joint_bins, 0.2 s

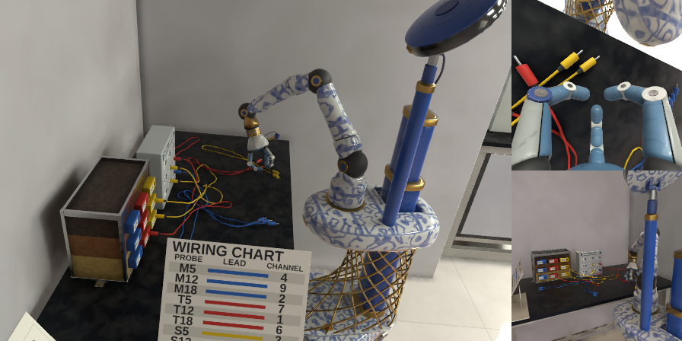R joints 63 35 33 100 -8 79 -93, 353 -196 43, -32 39 -86, 45 86 23, 24, tips 0 -20 133, 17 10 132, -17 10 132. Torso joints 467. Base. Camera 710 1411 990, -17 -85 -50, -99 15 7

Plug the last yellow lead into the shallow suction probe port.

134 114 126 145 134 108 138 53 128 127 128 129 128 128 127 129 128 128 128 128 128
